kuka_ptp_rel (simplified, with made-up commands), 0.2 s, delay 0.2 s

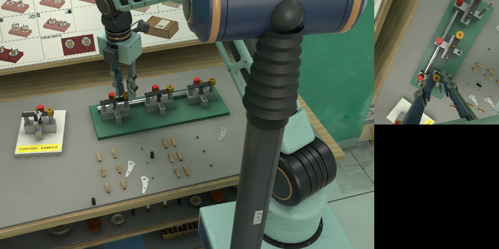R joints -23 39 6 81 -9 59 76, 551 248 107, 4 -5 -100, -69 -73 0, 27. Torso joints 301. Camera -565 379 979, 72 -20 -66, -24 -97 2

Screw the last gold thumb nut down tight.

PTP_REL {A1 3.40, A2 0.86, A3 5.08, A4 -0.27, A5 -3.30, A6 0.69, A7 -21.54}
